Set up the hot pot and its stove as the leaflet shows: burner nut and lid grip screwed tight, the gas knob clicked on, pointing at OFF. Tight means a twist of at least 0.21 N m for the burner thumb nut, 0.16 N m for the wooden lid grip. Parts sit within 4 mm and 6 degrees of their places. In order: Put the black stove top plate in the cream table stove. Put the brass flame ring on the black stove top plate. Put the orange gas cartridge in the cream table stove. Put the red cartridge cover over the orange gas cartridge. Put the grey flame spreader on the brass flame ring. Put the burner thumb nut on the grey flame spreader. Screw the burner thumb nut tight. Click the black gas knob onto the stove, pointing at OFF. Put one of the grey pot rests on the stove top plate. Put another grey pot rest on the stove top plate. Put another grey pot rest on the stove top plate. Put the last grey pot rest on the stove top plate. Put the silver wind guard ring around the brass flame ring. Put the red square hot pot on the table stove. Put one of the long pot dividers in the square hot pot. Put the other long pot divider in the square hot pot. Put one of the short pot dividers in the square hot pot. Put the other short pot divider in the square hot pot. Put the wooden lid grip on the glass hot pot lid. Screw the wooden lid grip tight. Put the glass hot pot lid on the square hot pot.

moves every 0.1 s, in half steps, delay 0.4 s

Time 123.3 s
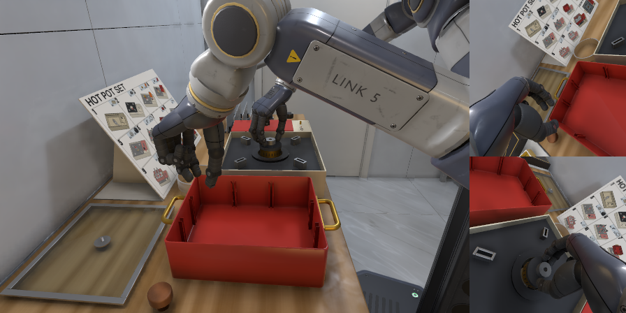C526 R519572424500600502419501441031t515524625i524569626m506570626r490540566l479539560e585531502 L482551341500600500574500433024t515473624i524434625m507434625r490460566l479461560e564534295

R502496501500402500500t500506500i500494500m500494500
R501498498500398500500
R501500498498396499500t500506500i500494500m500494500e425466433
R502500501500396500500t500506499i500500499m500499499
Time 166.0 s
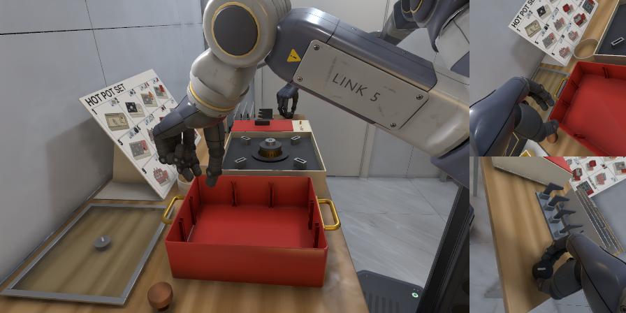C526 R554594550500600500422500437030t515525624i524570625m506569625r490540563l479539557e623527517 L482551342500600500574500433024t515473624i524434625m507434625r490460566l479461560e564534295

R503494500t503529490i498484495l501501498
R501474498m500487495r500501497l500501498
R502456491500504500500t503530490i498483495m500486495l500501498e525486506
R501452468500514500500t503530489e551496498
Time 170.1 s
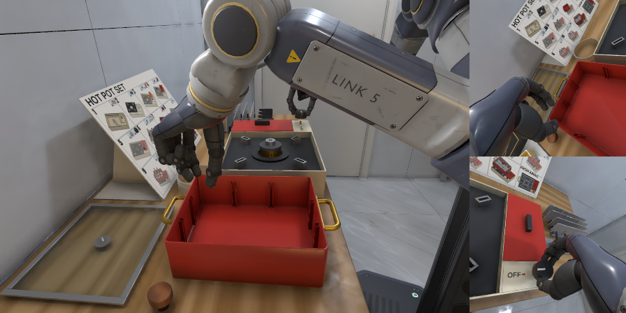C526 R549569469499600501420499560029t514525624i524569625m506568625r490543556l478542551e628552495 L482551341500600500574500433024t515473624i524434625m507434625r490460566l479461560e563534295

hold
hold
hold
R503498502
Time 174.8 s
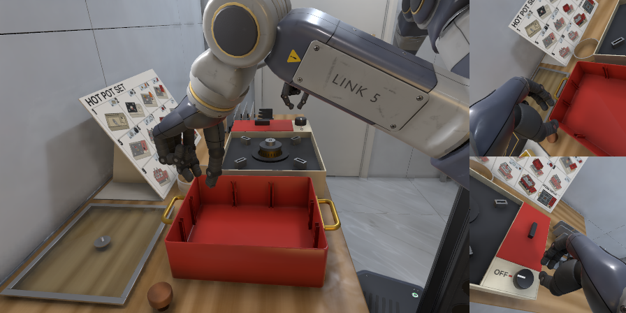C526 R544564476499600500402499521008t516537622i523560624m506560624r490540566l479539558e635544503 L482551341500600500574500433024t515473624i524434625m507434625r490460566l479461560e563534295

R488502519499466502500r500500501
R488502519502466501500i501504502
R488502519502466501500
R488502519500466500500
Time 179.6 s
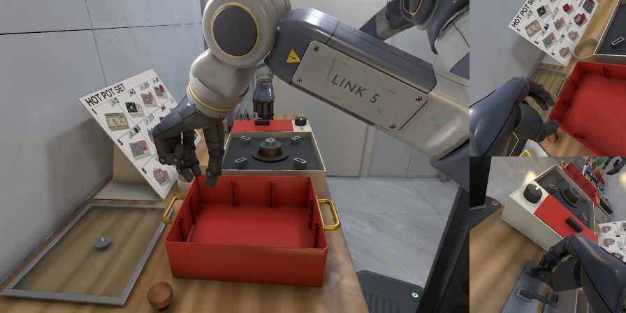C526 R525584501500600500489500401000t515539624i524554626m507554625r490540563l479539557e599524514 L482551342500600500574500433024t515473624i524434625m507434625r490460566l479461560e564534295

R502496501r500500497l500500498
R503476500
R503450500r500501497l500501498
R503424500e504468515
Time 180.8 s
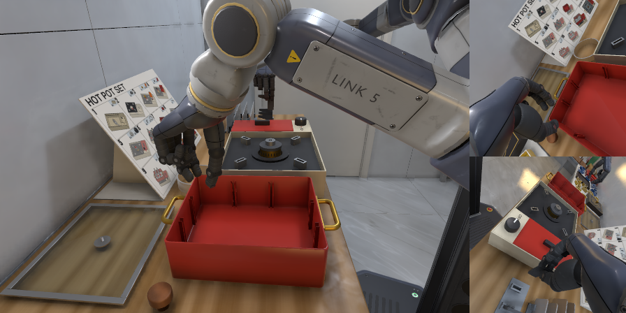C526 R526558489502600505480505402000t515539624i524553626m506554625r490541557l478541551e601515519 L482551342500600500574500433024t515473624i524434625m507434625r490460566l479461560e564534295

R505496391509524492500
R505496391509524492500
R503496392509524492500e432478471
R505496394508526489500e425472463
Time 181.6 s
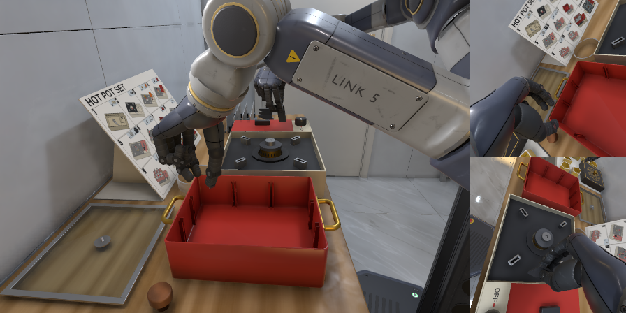C526 R528556438522596517447527419000t515539624i524553626m506554625r490542556l478541551e581509511 L482551341500600500574500433024t515473624i524434625m507434625r490460566l479461560e564534295

R504500398506524489500e436490419
R504516415504520491500e453500430
R504534438502514494500e471512446
R504538468500508497500e489520472
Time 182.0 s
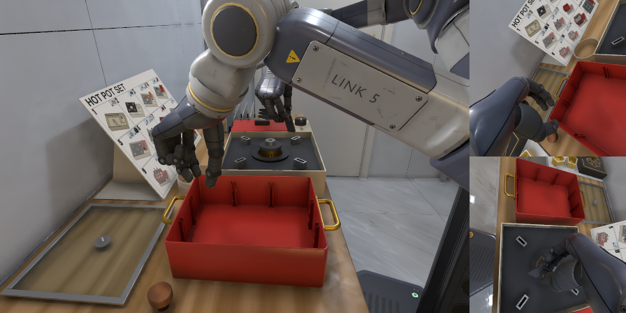C526 R528556417532593518437535430000t515539624i524553626m506554625r490542556l478541551e563505496 L482551341500600500574500433024t515473624i524434625m507434625r490460566l479461560e564534295

R503532492e499516492
R503518502
hold
hold
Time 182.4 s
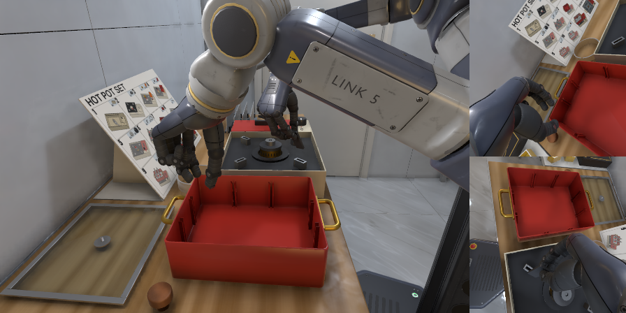C526 R529562402539591516432540438000t515539624i524553626m506554625r490542556l478541551e556507484 L482551341500600500574500433024t515473624i524434625m507434625r490460566l479461560e564534295

R503498500
hold
hold
R503502500498506503500
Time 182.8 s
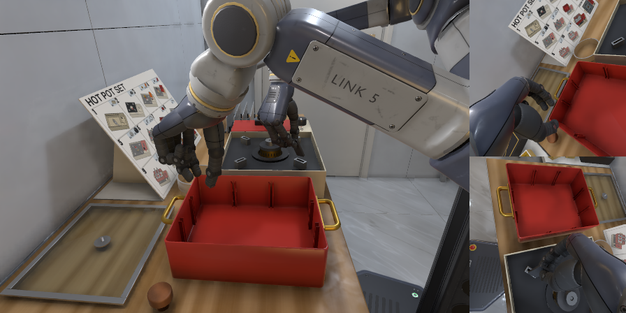C526 R529564402539591515432540438000t515539624i524553626m506554625r490542556l478541551e556508484 L482551341500600500574500433024t515473624i524434625m507434625r490460566l479461560e563534295

R503504500494510505500
R504506501
R503508502499502502500
R502506501
R500502500
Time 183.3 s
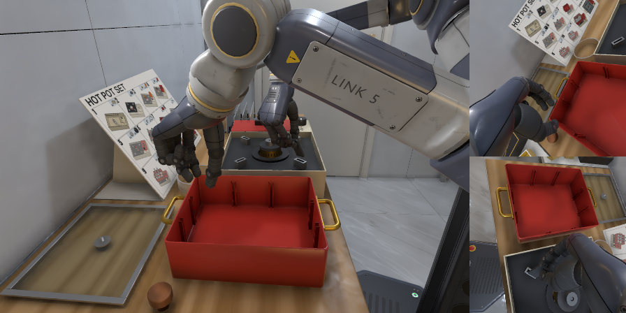C526 R529565402538592512429537440000t515539624i524553626m506554625r490542556l478541551e557509485 L482551341500600500574500433024t515473624i524434625m507434625r490460566l479461560e563534295

R499500502
R498500503500500503500
R505498506495502514500
R514496508491504526500
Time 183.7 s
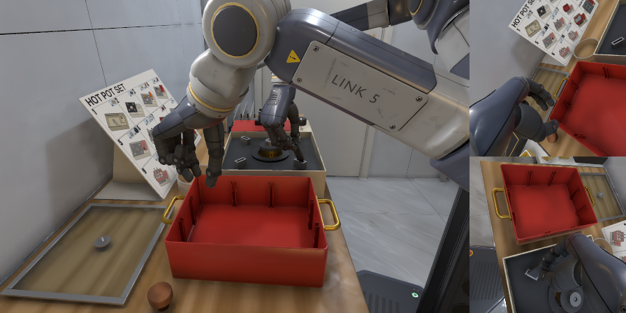C526 R529567402537592511428536441000t515539624i524553626m506554625r490542556l478541551e558510485 L482551341500600500574500433024t515473624i524434625m507434625r490460566l479461560e563534295

R521498508489504532500
R524502508489502534500
R521504508489502534500
R520504507488502529500e536522529
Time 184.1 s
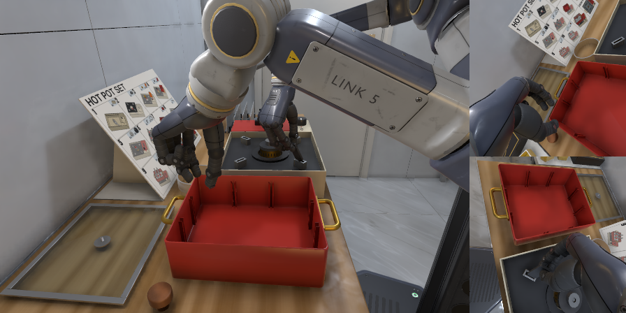C526 R529566403528596508424527441000t515539624i524553626m506554625r490542556l478541551e560511490 L482551341500600500574500433024t515473624i524434625m507434625r490460566l479461560e563534295

R513502502492500517500
hold
hold
hold
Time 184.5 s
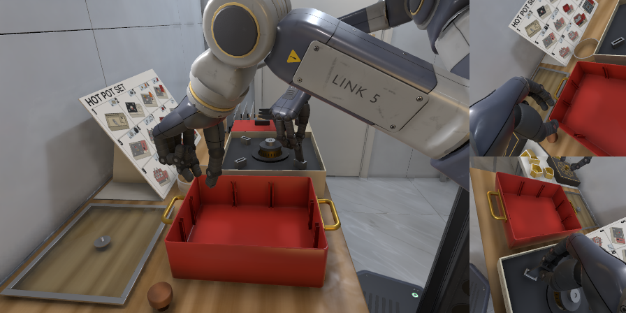C526 R532567404504600498419502441000t515539624i524553626m506554625r490542556l478541551e569516498 L482551341500600500574500433024t515473624i524434625m507434625r490460566l479461560e563534295

R505506504500500503500
R508512503498500506500
R509512502498500506500
R507508500499500504500t502513495i499493497m500494497r500501500
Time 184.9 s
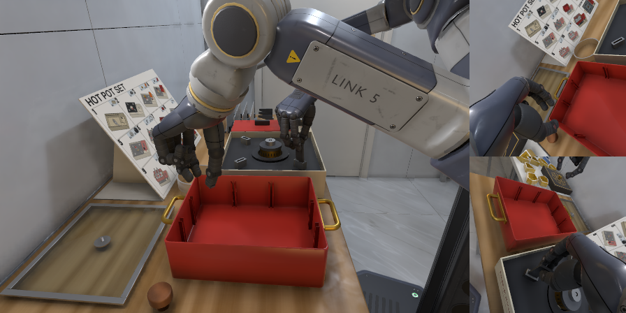C526 R532568404501600497419499441000t515539624i524553626m506554625r490542556l478541551e569516498 L482551341500600500574500433024t515473624i524434625m507434625r490460566l479461560e564534295

Rt501504499i500497499m500498499
Rt500499500i500501500m500501500r500499500
Rt500498500i500502500m500502500r500499500
Rt500497500i499504500m500503500
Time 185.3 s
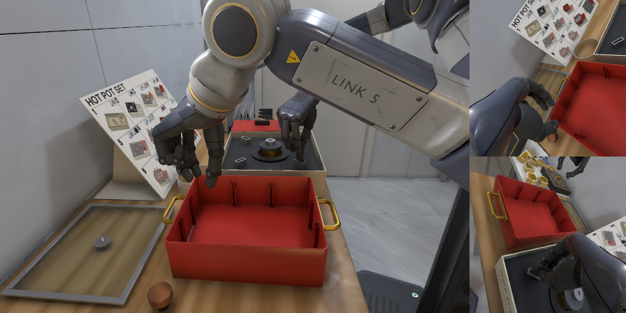C526 R533570404498600497420496441000t515539624i524553626m506554625r490542556l478541551e572519499 L482551341500600500574500433024t515473624i524434625m507434625r490460566l479461560e564534295

Rt500496500i500504500m500504500
Rt500494500i499508500m500506500r500500503l500500503
R502500501t500497500i500506500r500499504l500499503
Rt500498500r500499508l501498506
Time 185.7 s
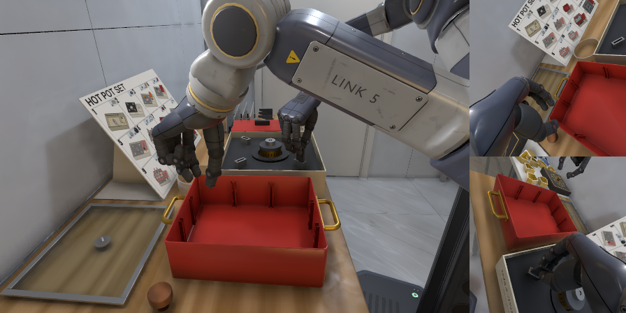C526 R533570404497600496420496441005t515536624i524555626m506556625r490542556l478541551e572519499 L482551341500600500574500433024t515473624i524434625m507434625r490460566l479461560e564534295

Ri500501500l500499503
R502496501
R503476502r500500502l500500502
R504456505499502502500t500501500i500498500m500499500r500500502l501499504
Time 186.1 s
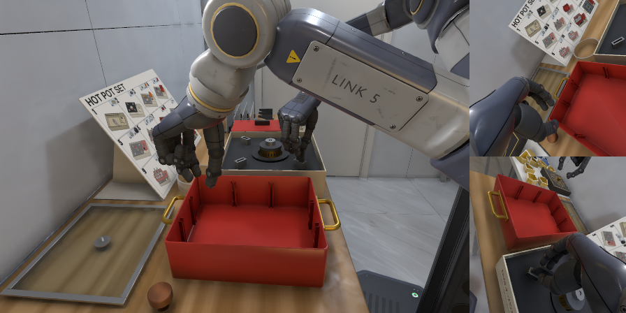C526 R533570404497600496420496441016t515532624i523562626m506562625r490541559l478541553e572519499 L482551341500600500574500433024t515473624i524434625m507434625r490460566l479461560e564534295

R502456527500514500500l500500502e504478515
R500466550500526500500l500500502e518484526
R500482563500532500500l500500501e531498528
R503496570501536498500e538506529
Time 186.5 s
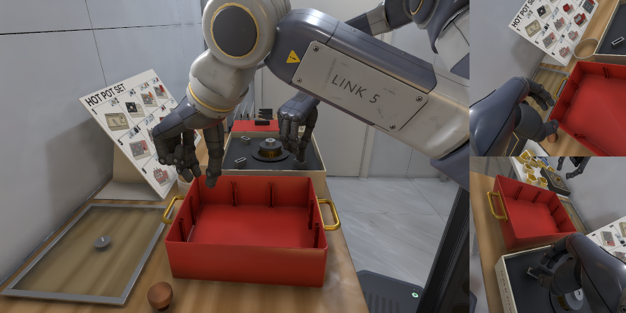C526 R533567404497600496420495441016t515531624i523563626m506562625r490541565l478540557e571517500 L482551341500600500574500433024t515473624i524434625m507434625r490460566l479461560e564534295

R501502571501536498500e540508527
R500504570503536500500e538508526
R500504570503536500500e538508523
R500504570500536500500e542508521
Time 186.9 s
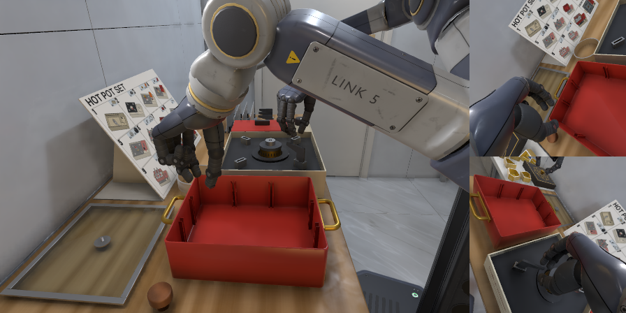C526 R533561415497600497409496458014t515532624i524561626m506561625r490541566l478539560e578516506 L482551341500600500574500433024t515473624i524434625m507434625r490460566l479461560e564534295

R501504571500536500500e540506517
R501502571501536498500e537504518
R500502570501536498500e535506514
R500504570501536498500e533506512
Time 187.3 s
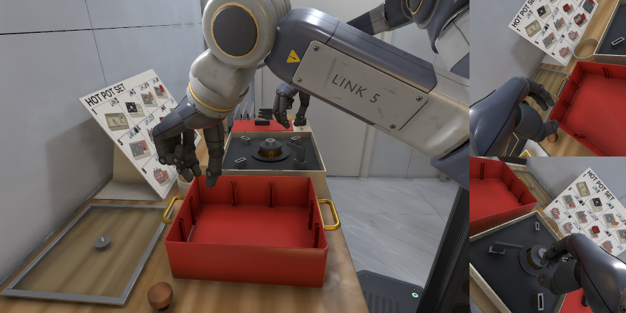C526 R532562431497600498401496486014t515532624i524561626m506561625r490541566l478539560e587518512 L482551341500600500574500433024t515473624i524434625m507434625r490460566l479461560e564534295

R500504570501536498500e532504511
R500502570502536501500e530504510
R500502570502536501500e528504509
R503504570501536498500e527504508
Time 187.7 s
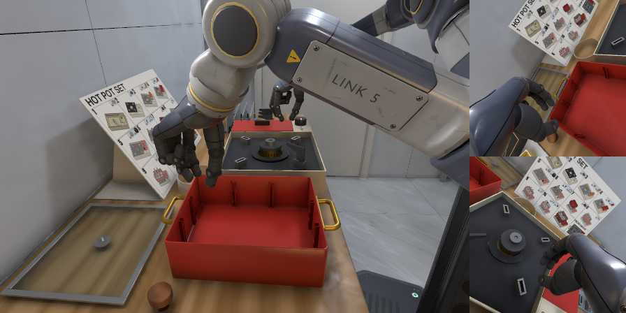C526 R532563449497600499402497517014t515532624i524561626m506561625r490541566l478539560e596520515 L482551341500600500574500433024t515473624i524434625m507434625r490460566l479461560e564534295

R501502571501536498500e525502506
R500502570500538500500e522504504
R500504570500536500500e519504502
R500504570500536500500e516504502
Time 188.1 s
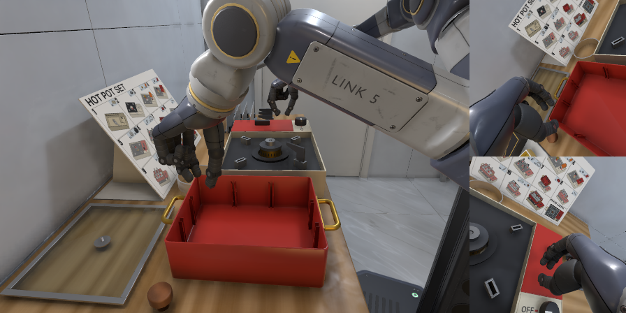C526 R532563463497600500409497541014t515532624i524561626m506561625r490541566l478539560e603521517 L482551341500600500574500433024t515473624i524434625m507434625r490460566l479461560e563534295

R500502570500536500500e513504500
R500502570500536500500e510504500
R500504570501536498500e507502500
R500502570501536498500e503502500
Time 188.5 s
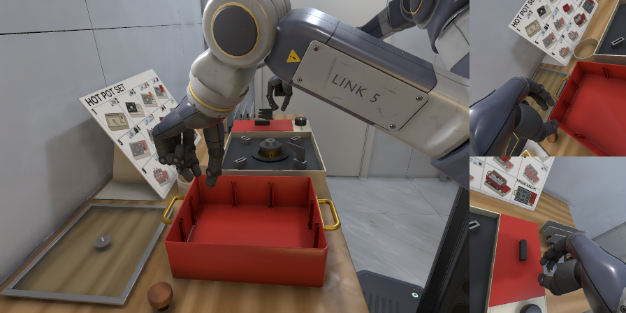C526 R531565481498600501426498568014t515532624i524561626m506561625r490541566l478539560e608521518 L482551341500600500574500433024t515473624i524434625m507434625r490460566l479461560e563534295

R500502570500536500500e501502498
R500504570500536500500e500502500
R500502570500536500500e496500499
R501502568500536500500e493498500
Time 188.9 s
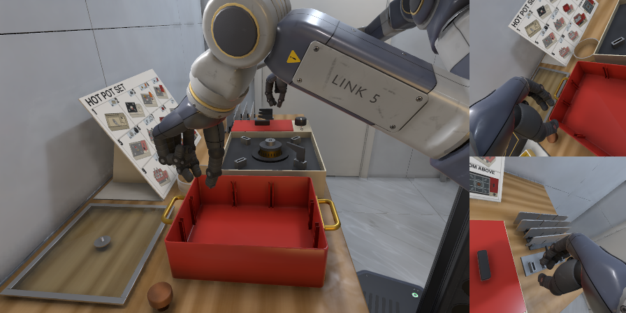C526 R531565497499600501448499585014t515532624i524561626m506561625r490541566l478539560e610522518 L482551342500600500574500433024t515473624i524434625m507434625r490460566l479461560e564534295

R501502568500536500500
R500502570500536500500
R500504570500536500500
R499506567500536500500
